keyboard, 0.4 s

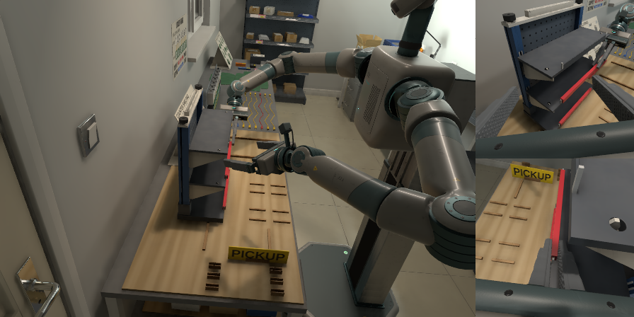R 16 659 1194, -5 64 -77, -100 -2 4, 11. L 58 504 844, -57 39 72, 74 -13 65, 128. Base. Camera 861, 4 53 85, 100 -7 0

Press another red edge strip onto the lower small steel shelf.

R> a1 r7 x11
